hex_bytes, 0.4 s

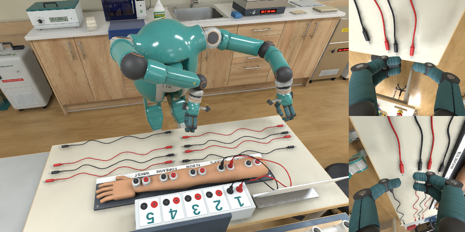R 53 714 705, -19 95 -25, 15 -22 -96, 22, tips 0 -20 129, 12 19 131, -12 19 130. L 538 713 776, 25 95 -17, -14 21 97, 21, tips 0 20 129, 12 -19 130, -12 -19 130. Base. Camera 780, -1 67 74, 100 1 0

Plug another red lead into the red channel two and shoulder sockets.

84B7A19837E97F0801D3C80080080080080080080080080086E8609838187F67FFD4B800800800800800800800800800800800800
